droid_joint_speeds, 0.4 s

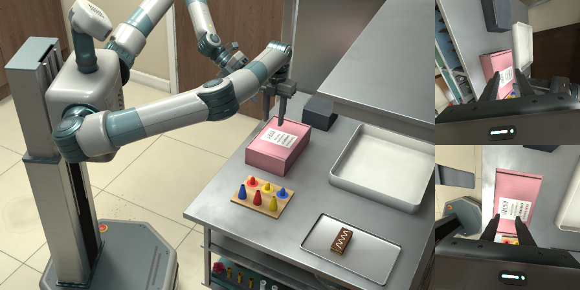R joints 109 -2 -102 66 -68 87 1, 649 109 992, 1 0 -100, 90 -43 1, 44. L joints -40 125 34 139 34 -38 -1, 596 224 1015, 74 -35 -57, 52 -24 82, 44. Torso joints 612. Base. Camera 583 -1371 2040, -7 78 -62, 100 9 0

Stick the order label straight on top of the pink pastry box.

[0.16, 0.22, 0.09, 0.34, 0.09, 0.08, 0.14, 0.65, 0.00, -0.01, -0.01, -0.01, 0.00, 0.01, -0.01, 0.66, 0.000, 0.000, 0.000, 0.000]
